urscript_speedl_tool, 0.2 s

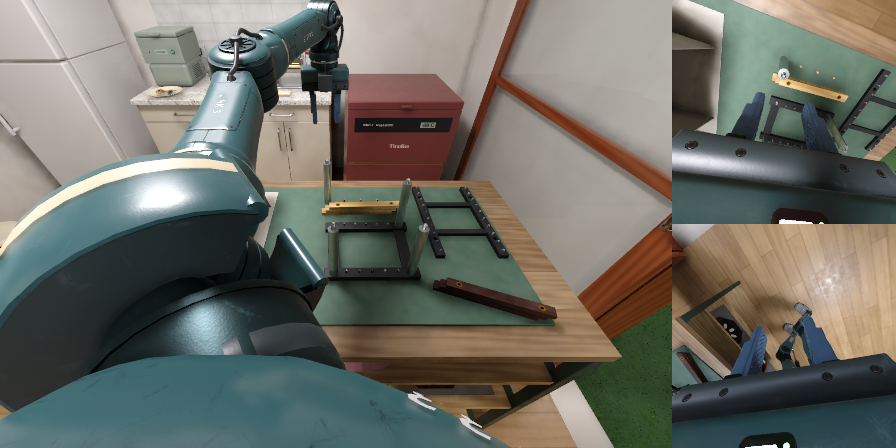R 513 245 -218, -1 100 1, -24 0 -97, 46. L -27 273 706, 0 100 0, 100 0 9, 46. Base. Head 57 43. Camera 567, 0 68 73, 100 0 0

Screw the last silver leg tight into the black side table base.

speedl(in_tool([0.000, 0.000, 0.000, 0.00, 0.00, 0.00]), a=5) # right
rq_move(149) # right
speedl(in_tool([-0.001, 0.002, 0.200, 0.00, 0.00, 0.00]), a=5) # left
rq_move(149) # left
set_base([0.000, 0.000, 0.00])
set_head([0.00, 0.00])
